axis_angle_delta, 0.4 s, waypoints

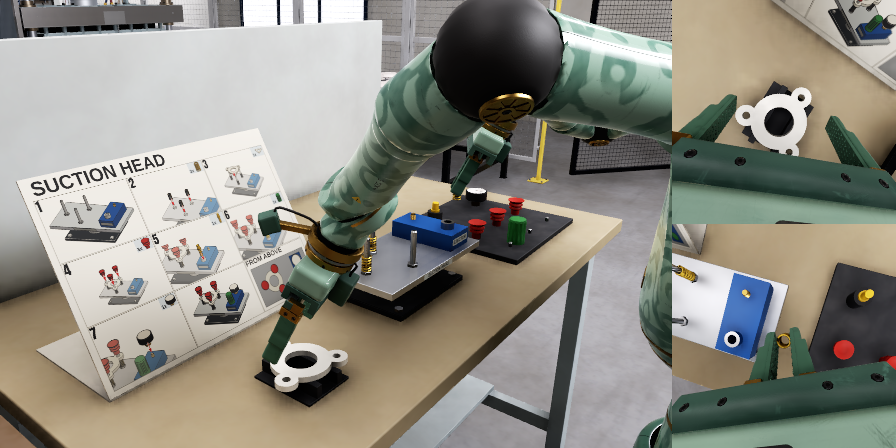R 496 -83 149, 39 17 -90, 39 -92 0, 16. L 515 401 74, 41 11 -91, 26 -97 -1, 110. Base. Camera 75 951 482, 52 -78 -35, -83 -56 0

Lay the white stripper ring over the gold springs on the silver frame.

right position: -1.0 16.4 1.1; rotation: 0.02 0.00 1.00 14.6; gripper: 1.2
left position: 0.0 0.0 0.0
base: 0.0 0.0 0.0
